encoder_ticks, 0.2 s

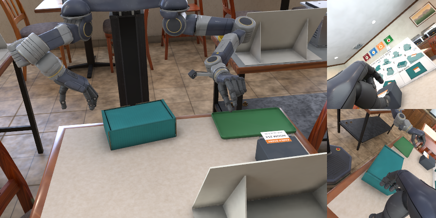R joints 29 91 -67 50 108 -106 -71, 544 -176 907, -7 -12 -99, -21 97 -11, 68, tips 15 5 125, 21 88 125, 4 89 125, -12 89 122, -28 91 109. L joints 78 81 -107 108 -28 -41 111, 593 331 883, 78 5 -63, -62 -9 -78, 17, tips 15 -25 124, 15 -70 125, 6 -43 74, -10 -41 66, -21 -39 59. Torso joints 411. Base. Camera 1527 30 1428, -86 7 -50, 10 99 -4
2375,3081,1283,2620,3281,842,1240,68,15,5,125,21,88,125,4,89,125,-12,89,122,-28,91,109,2930,2969,827,3281,1735,1585,3306,17,15,-25,124,15,-70,125,6,-43,74,-10,-41,66,-21,-39,59,411,0,0,2048

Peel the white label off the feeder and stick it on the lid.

2375,3081,1283,2620,3280,843,1239,68,15,5,125,21,88,125,4,89,125,-12,89,122,-28,90,109,2994,2896,867,3181,1564,1752,3388,18,15,-24,125,16,-71,126,6,-43,74,-10,-41,66,-20,-38,59,411,0,0,2048
